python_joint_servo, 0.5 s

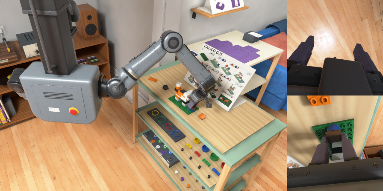R joints 153 41 105 98 46 38 88, 234 -672 837, 27 22 -94, -64 76 0, 31. L joints 19 -3 -8 82 0 -101 8, 535 175 602, 0 0 -100, 0 -100 0, 94. Torso joints 241. Base. Camera -850 -429 1755, 78 5 -62, 8 -100 2
right.servo_j([2.669, 0.717, 1.825, 1.713, 0.799, 0.659, 1.543])
right.gripper.move(0.031)
left.servo_j([0.326, -0.045, -0.136, 1.432, 0.006, -1.761, 0.138])
left.gripper.move(0.094)
torso.move(0.241)
base.move(0.000, 0.000, 0.000)

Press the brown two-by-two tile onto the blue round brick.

right.servo_j([2.659, 0.726, 1.831, 1.722, 0.795, 0.644, 1.532])
right.gripper.move(0.019)
left.servo_j([0.323, -0.043, -0.134, 1.438, 0.005, -1.764, 0.136])
